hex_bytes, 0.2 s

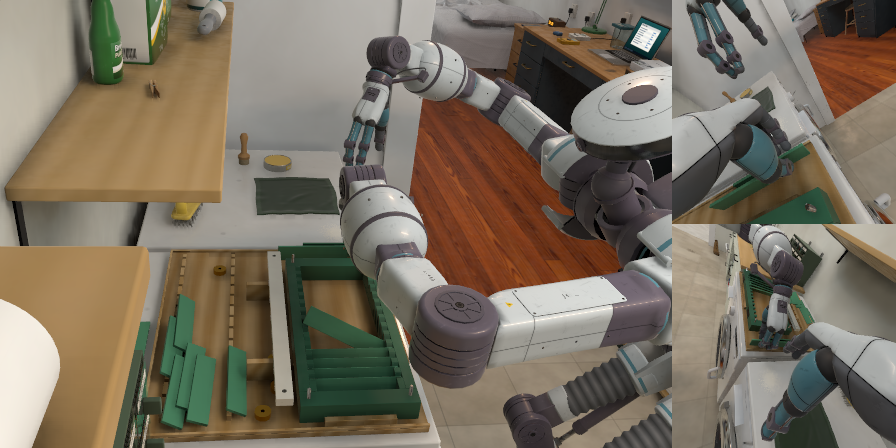R 123 631 1524, 0 100 0, -47 0 -88, 119, tips 21 -14 152, 34 130 154, 9 130 155. L 98 774 1332, -2 100 9, 11 9 -99, 16, tips 21 -40 154, 30 -76 155, 6 -76 154. Base. Camera 825, 3 48 88, 100 -7 0

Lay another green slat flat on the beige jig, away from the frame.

800800800800800800000800800800800800800800800800800800800800800800E797FF7C17FF7FF828800800828800800800800
